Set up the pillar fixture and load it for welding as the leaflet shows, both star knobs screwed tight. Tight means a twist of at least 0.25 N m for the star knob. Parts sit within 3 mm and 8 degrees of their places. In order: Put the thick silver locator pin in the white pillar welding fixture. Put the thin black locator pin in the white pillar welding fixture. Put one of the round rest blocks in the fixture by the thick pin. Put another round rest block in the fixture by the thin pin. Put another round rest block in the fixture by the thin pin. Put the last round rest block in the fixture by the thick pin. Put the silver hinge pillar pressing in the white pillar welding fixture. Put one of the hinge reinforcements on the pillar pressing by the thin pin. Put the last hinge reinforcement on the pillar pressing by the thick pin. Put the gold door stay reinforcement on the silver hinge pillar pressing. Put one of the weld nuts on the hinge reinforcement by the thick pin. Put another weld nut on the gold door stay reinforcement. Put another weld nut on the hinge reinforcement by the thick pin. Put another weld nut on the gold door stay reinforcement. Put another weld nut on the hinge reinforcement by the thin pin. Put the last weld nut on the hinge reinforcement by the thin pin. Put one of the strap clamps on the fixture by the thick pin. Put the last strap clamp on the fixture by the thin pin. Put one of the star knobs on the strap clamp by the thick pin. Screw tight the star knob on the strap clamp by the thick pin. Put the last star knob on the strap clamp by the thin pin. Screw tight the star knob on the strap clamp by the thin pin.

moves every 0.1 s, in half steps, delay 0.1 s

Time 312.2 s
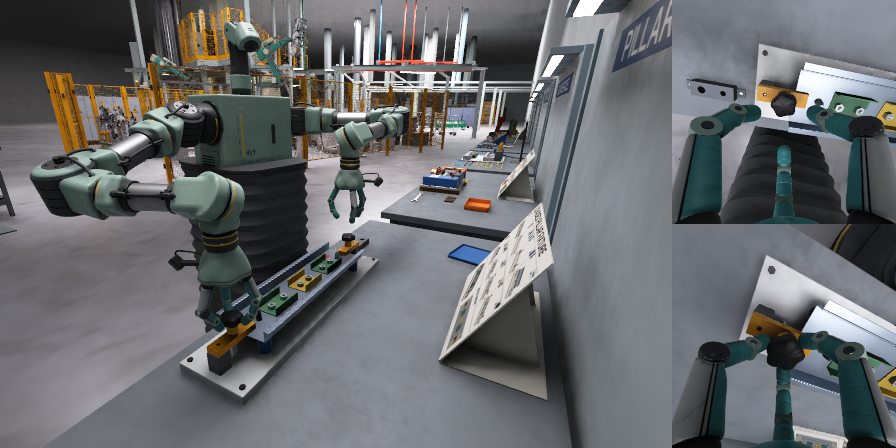C519 R450591385501600500571499571038t500474646i524513646m476513646e380530398 L511574496500600500521500402060t500537646i533481646m466481646e552504551

R498498504500636500500
R500498504500628500500t499513495i488494495m514488493
R500498504500592500500
R500498504500550500500t499513495m515487492
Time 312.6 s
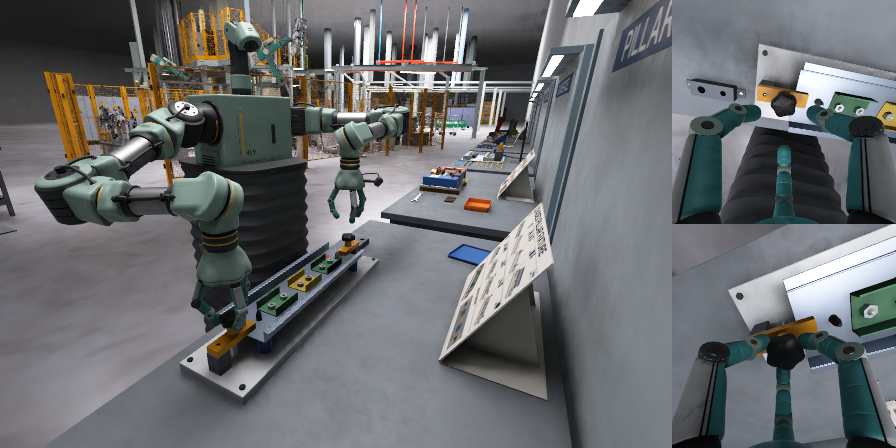C519 R450591385501600500600499503038t500474646i523513646m476512646e380534399 L511574496500600500521500402060t500537646i533481646m466481646e552504551

hold
Rt499513495
Rt499512495m514488493
hold
Rt500506498i494497498m507494497
Rt500501500i500500501m501500500
Rt500499500i501501500m499501500
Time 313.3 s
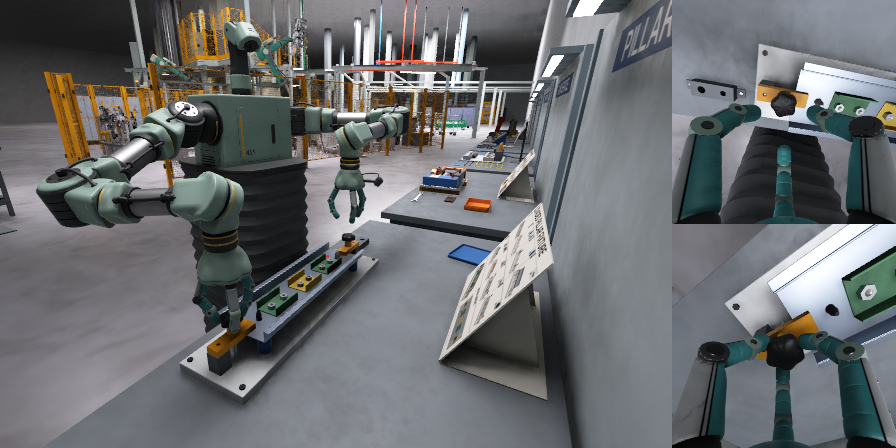C519 R450591385501600500600499499041t500472646i525514646m474514646e380534399 L511574496500600500521500402060t500537646i533481646m466481646e552504551

Rt500498500i502501500m498501500
Rt500496500i503502500m497501500
Rt500492500i507504500m493504500
Rt500486500i512507500m488508500
Rm490507500
hold
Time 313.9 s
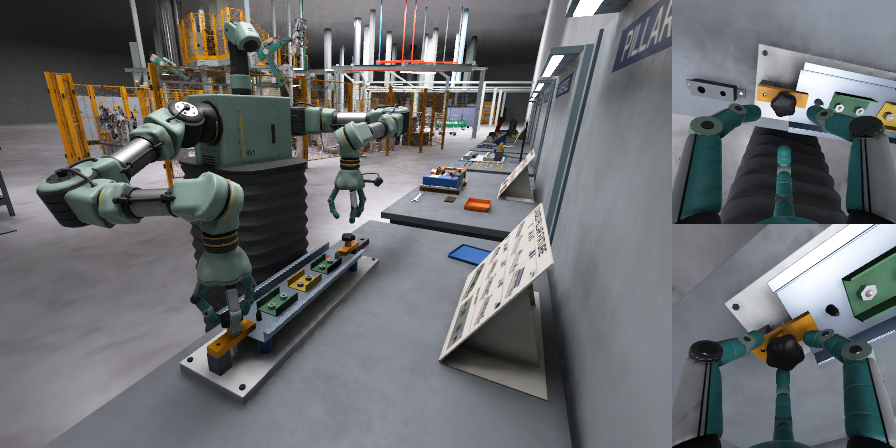C519 R450591385501600500600499499066t500459646i535520646m464520646e380534399 L511574496500600500521500402060t500537646i533481646m466481646e552504551

Ri503502500m498502500
hold
hold
R505496508
R519496516
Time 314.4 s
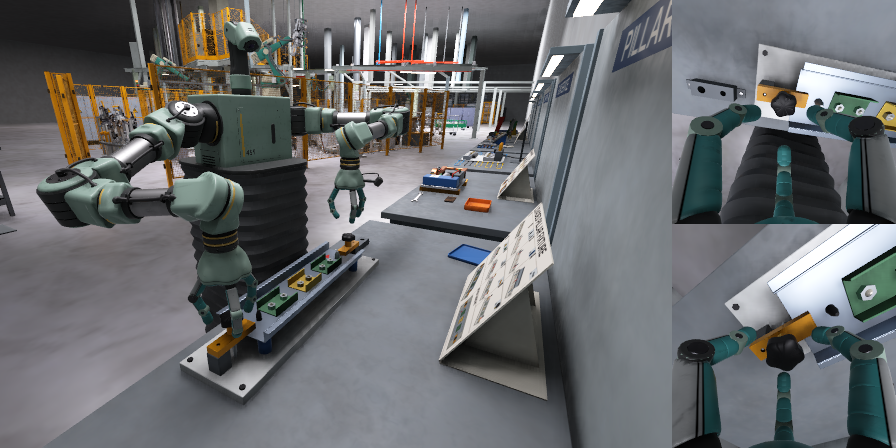C519 R450591386501600500600499499071t500457646i538522646m462522646e380534399 L511574496500600500521500402060t500537646i533481646m466481646e552504551

R534496531500492502500
R546496546500476502500
R556496551500462502500
R559496545500454500500
